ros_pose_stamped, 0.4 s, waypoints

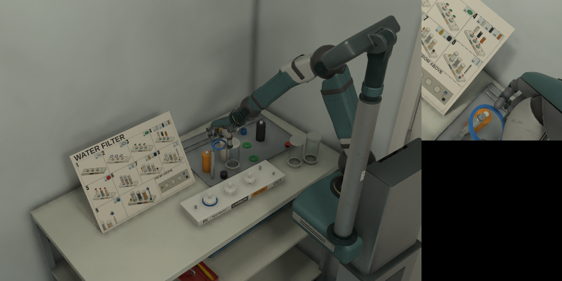R 540 183 189, -1 13 -99, 99 16 1, 32, tips 15 14 110, 15 78 110, 6 45 65. Base. Camera -696 1084 1378, 65 -46 -61, -58 -81 -1
pose: {position: {x: 0.5398, y: 0.1827, z: 0.1895}, orientation: {x: -0.648, y: -0.759, z: -0.045, w: 0.045}}
gripper: {position: 0.0323}
thumb: {thumb_x: 0.0148, thumb_y: 0.0142, thumb_z: 0.1100}
index: {index_x: 0.0155, index_y: 0.0785, index_z: 0.1099}
middle: {middle_x: 0.0063, middle_y: 0.0445, middle_z: 0.0647}
base: {forward: 0.0000, left: 0.0000, turn_left: 0.000}

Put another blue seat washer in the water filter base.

pose: {position: {x: 0.4573, y: 0.1940, z: 0.1683}, orientation: {x: -0.615, y: -0.786, z: -0.041, w: 0.052}}
gripper: {position: 0.0172}
thumb: {thumb_x: 0.0144, thumb_y: 0.0166, thumb_z: 0.1103}
index: {index_x: 0.0158, index_y: 0.0765, index_z: 0.1095}
middle: {middle_x: 0.0063, middle_y: 0.0446, middle_z: 0.0647}
